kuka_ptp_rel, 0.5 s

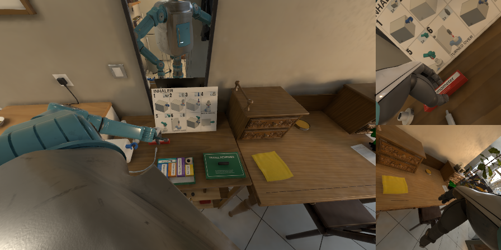R joints 29 62 -9 120 56 -87 30, 451 -371 344, 0 0 -100, 100 0 0, 96, tips 15 -12 123, 21 106 124, 4 106 125. L joints -5 70 -39 99 6 -50 105, 320 508 25, 0 0 -100, -70 -71 0, 26, tips 16 -24 124, 21 -65 126, 4 -65 125. Torso joints 432. Base. Head 42 48. Camera 91 53 688, 50 45 -74, 67 -74 0

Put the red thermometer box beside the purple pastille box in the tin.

L: PTP_REL {A1 -2.42, A2 7.20, A3 1.97, A4 9.90, A5 3.23, A6 -4.62, A7 2.83}
L: GRIP(9.5)
L: SET_thumb({thumb_x 0.9, thumb_y -15.2, thumb_z -3.8})
L: SET_index({index_x -0.9, index_y 10.3, index_z -3.1})
L: SET_middle({middle_x -0.1, middle_y 1.5, middle_z -1.9})
